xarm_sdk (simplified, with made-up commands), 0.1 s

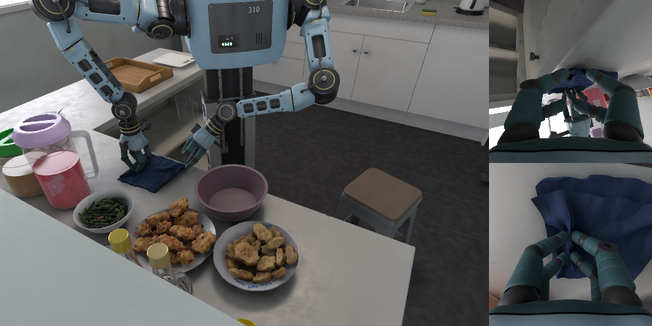R 184 -380 17, 0 0 -100, 62 79 0, 0, tips 18 -8 131, 19 7 132, -19 6 132, -19 -9 132. L 209 -229 33, 1 -70 -71, 96 -20 21, 23, tips 19 30 131, 19 -9 131, -19 -13 105, -19 12 106. Camera 1120 -270 678, -77 21 -60, 27 96 -1
right.set_servo_cartesian([183.7, -379.8, 17.1, 180.0, 0.2, 141.9])
right.set_gripper_position(0)
right.move_thumb(18.4, -7.5, 131.3)
right.move_index(18.6, 7.4, 132.0)
right.move_middle(-18.6, 6.5, 132.3)
right.move_ring(-18.6, -8.6, 132.0)
left.set_servo_cartesian([209.4, -228.7, 33.0, 163.9, 42.2, 67.1])
left.set_gripper_position(173)
left.move_thumb(18.5, 29.5, 131.1)
left.move_index(18.6, -9.5, 130.9)
left.move_middle(-18.6, -12.9, 105.4)
left.move_ring(-18.6, 12.3, 105.8)

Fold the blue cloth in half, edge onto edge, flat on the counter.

right.set_servo_cartesian([182.8, -380.2, 14.4, 180.0, 0.0, 141.9])
right.set_gripper_position(2)
right.move_thumb(18.4, 20.9, 113.5)
right.move_index(18.6, -32.4, 101.1)
right.move_middle(-18.6, -33.9, 99.9)
right.move_ring(-18.6, 30.4, 102.0)
left.set_servo_cartesian([197.1, -219.1, 36.0, 164.0, 42.2, 67.2])
left.set_gripper_position(169)
left.move_thumb(18.5, 29.6, 131.0)
left.move_index(18.6, -9.1, 130.6)
left.move_middle(-18.6, -13.0, 105.3)
left.move_ring(-18.6, 12.4, 105.7)
